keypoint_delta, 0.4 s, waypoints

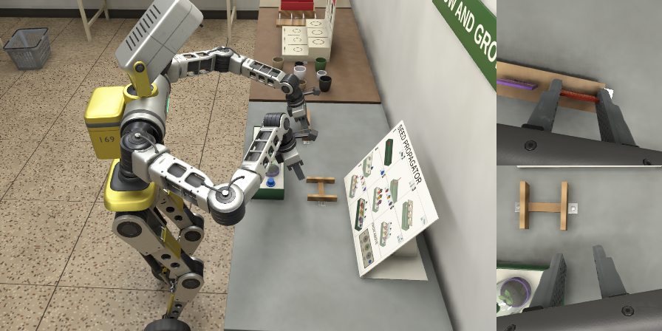R 144 891 989, 37 93 7, 19 0 -98, 32. L 219 1016 1394, 37 93 -3, -7 -1 -100, 39. Base. Camera 1065, -1 66 75, 100 2 0

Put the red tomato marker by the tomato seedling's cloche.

L500485500500500506500500494 B500500500
